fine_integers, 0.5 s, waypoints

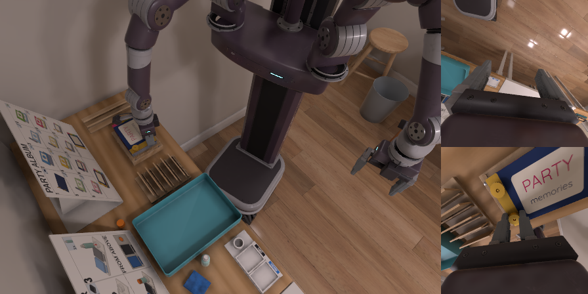R 448 -247 867, 0 0 -100, -56 -83 0, 23. L 302 453 1110, 0 0 -100, 0 100 0, 94. Base. Camera 836 280 1765, -48 -27 -83, -56 83 6
44785,-24689,86711,-30024,9127,25,2252,30189,45311,110972,-1,-31397,21,9400,0,0,0

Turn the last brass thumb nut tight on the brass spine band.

44778,-24687,86727,-21857,22528,-4,50,30192,45324,110967,-1,-31397,17,9400,7,-1,0
